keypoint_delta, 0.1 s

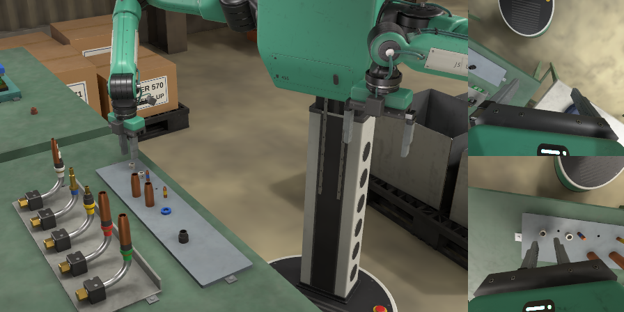R -319 824 1570, 0 100 0, 78 0 -63, 32. L 286 552 1086, 0 100 0, 85 0 -52, 110. Base. Camera 884, 0 47 88, 100 1 0

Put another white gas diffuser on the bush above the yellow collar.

R501515510500500500500500500 L500500500 B500500500
